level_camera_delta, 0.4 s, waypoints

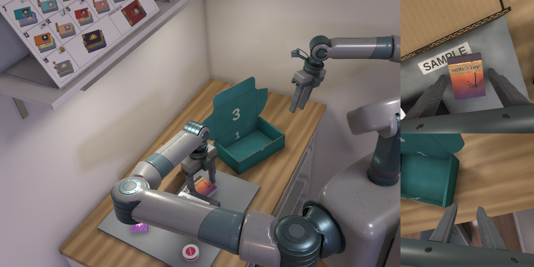R 281 1014 1277, -26 97 -1, 77 21 60, 41. L -95 1135 1009, 0 100 0, 72 0 69, 86. Base. Camera 1161, -6 66 75, 100 9 0

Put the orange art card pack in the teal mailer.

R500500500 L500498500500500501471 B500500500
